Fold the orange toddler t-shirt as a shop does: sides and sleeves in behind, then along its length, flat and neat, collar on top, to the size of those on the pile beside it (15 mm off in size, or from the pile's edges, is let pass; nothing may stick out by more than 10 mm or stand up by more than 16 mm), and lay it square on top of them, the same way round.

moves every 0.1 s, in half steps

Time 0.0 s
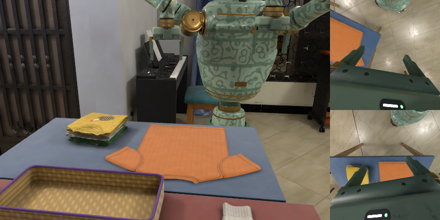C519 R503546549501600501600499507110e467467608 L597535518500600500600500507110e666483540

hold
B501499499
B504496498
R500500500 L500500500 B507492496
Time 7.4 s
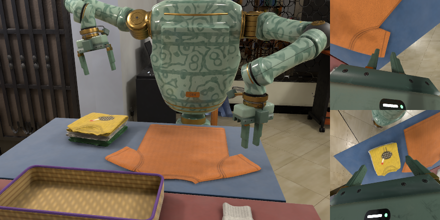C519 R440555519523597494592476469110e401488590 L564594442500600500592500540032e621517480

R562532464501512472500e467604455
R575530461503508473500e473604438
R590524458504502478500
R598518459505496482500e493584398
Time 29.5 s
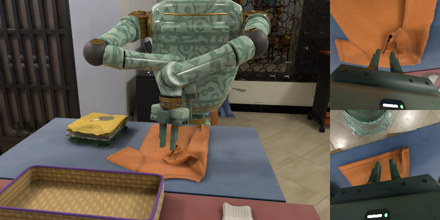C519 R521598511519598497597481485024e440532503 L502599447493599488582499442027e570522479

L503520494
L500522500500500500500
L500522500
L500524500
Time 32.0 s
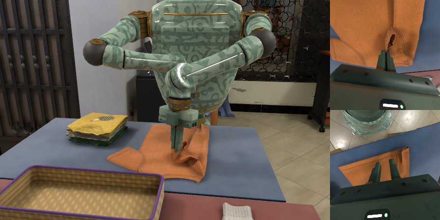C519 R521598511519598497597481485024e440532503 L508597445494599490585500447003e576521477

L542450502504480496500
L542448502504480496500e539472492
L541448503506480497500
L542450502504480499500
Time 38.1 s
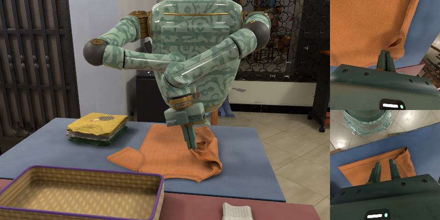C519 R521598511519598497597481485024e440532503 L520596442523596482591473470003e570516478

L462508503495516494500
L463510504495516494500
L466512504493514495500
L466512504492514494500
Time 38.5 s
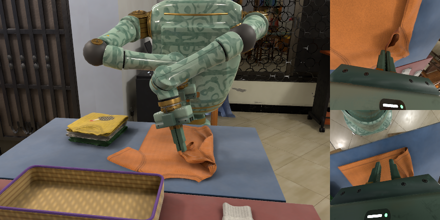C519 R521598511519598497597481485024e440532503 L512599443525594475586467461003e561519481

L463512504492514494500
L464512506493512495500
L472510504494510497500
L480510505494506497500
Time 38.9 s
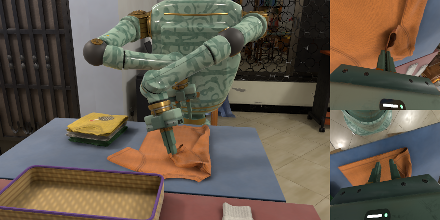C519 R521598511519598497597481485024e440532503 L506601444526592469581462456003e553522486

L484510504494504497500
L481508503496504498500
L481508503497504497500
L484508504497504497500
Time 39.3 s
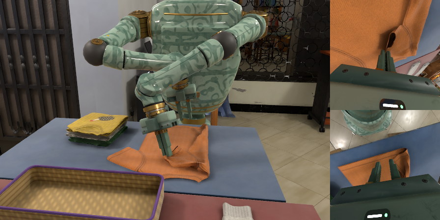C519 R521598511519598497597481485024e440532503 L502603444527590466579459455003e548525490

L490504504
L497502503499502499500
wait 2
L500498500
hold
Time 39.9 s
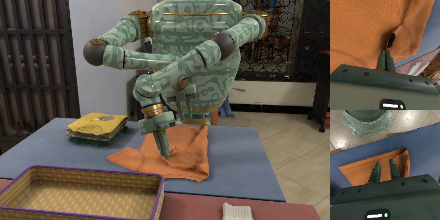C519 R521598511519598497597481485024e440532503 L501604445527589465578458454003e546526492

hold
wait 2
R510504493501500507493
R520508487502500514487
R525510483503500519500
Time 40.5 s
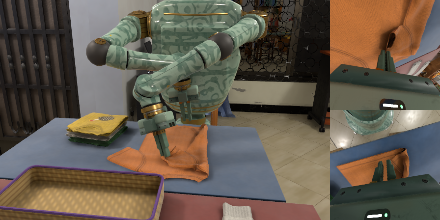C519 R523599510514599498598486485011e445532501 L500604445527589465578458454003e546526492

R523510481503500519496
R523508481502500517500
R522508483502500514500
R515512489501500510500
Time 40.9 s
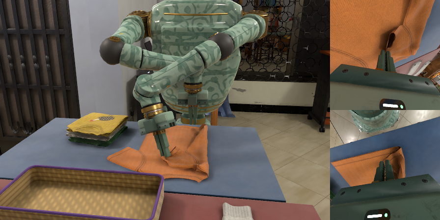C519 R528602506501600500599499485004e457530496 L501604445527589465578458454003e546526492

R507514496
R503516500
R501516499
R501516499
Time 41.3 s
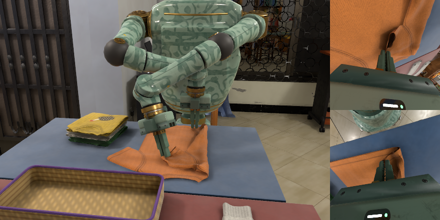C519 R529605505500600500599500485004e459531496 L501604445527589465578458454003e546526492

R503514500
R503508506
R501502510
R501500513
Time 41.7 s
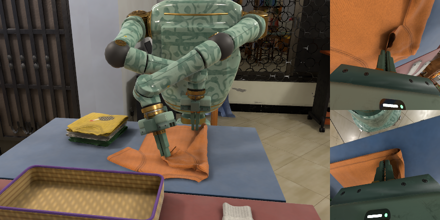C519 R529607506500600500599500485004e460533497 L501604445527589465578458454003e546526492

R499500514
R499500514
R499500514
R501500513
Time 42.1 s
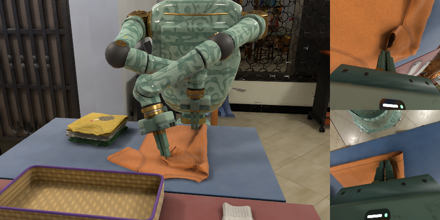C519 R529607508500600500599500485004e460533497 L501604445527589465578458454003e546526492

R502500511
R502498511
R501498513
R500500511
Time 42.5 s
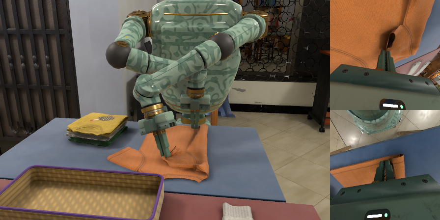C519 R529607510500600500599500485004e461533497 L501604445527589465578458454003e546526492

R501500510
hold
hold
hold
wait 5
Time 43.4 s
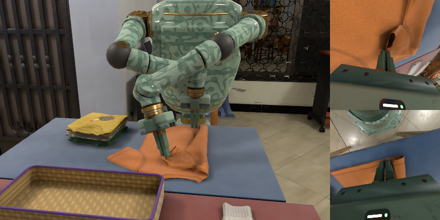C519 R529607512500600500599500485004e461534497 L501604445527589465578458454003e546526492

R501492501 L499500501501500507510
R501486501 L496498504504500513516
R501484501 L496498504505500517500e536496475
R499484501 L494498505505500517500
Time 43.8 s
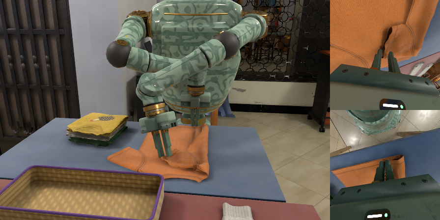C519 R529605512500600500599500485004e461532496 L500604445522591466581463453019e551525488

R501484499 L490500509506500519500
R502482496 L487500515508500520500
R503482494 L487502518509498522500
R505482493 L485502519509498522500
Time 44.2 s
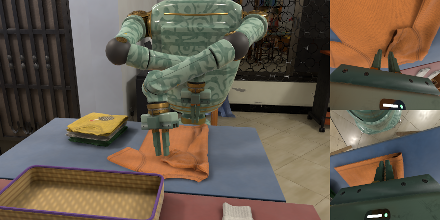C519 R530601511500600500599500485004e461530496 L497604448507596471585480452019e558525484

R506486495 L482500519506498519500
R506488495 L481498518505498514500
R506490495e500502500 L482496516505498512500
R504492496 L484494518505498512500
